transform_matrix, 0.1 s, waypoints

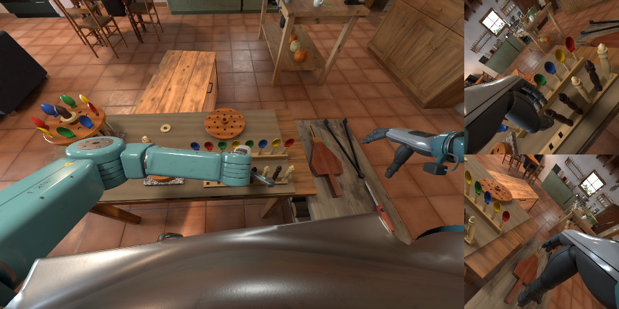R 295 -469 266, 0 0 -100, 100 0 0, 96, tips 15 -12 123, 21 106 124, 4 106 125. L 358 -78 168, 0 0 -100, -97 26 0, 28, tips 14 -25 124, 21 -68 126, 4 -68 125. Base. Camera 103 -9 682, 52 -7 -85, -13 -99 0
right matrix: -0.001 1.000 -0.001 0.295 1.000 0.001 0.000 -0.469 0.000 -0.001 -1.000 0.266; gripper: 0.096; thumb: 0.015 -0.012 0.123; index: 0.021 0.106 0.124; middle: 0.004 0.106 0.125
left matrix: -0.260 -0.965 0.001 0.358 -0.965 0.260 0.004 -0.078 -0.004 0.000 -1.000 0.168; gripper: 0.028; thumb: 0.014 -0.025 0.124; index: 0.021 -0.068 0.126; middle: 0.004 -0.068 0.125
base: 0.000 0.000 0.000

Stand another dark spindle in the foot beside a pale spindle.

right matrix: -0.001 1.000 0.000 0.295 1.000 0.001 0.000 -0.469 0.000 0.000 -1.000 0.266
left matrix: -0.273 -0.962 0.001 0.357 -0.962 0.273 0.002 -0.079 -0.002 -0.001 -1.000 0.145; thumb: 0.015 -0.025 0.124; index: 0.022 -0.067 0.126
